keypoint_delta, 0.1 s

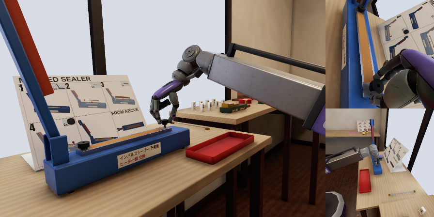R 2 131 683, 0 100 0, -99 0 -15, 19, tips 15 31 122, 23 66 122, 6 64 123, -8 28 64, -17 31 56. Base. Camera 236, 0 13 99, 100 4 0

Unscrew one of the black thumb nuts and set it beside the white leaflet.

R500483514486500498516500504t500515495i499492498m500492497r500500500l500500501 B500500500
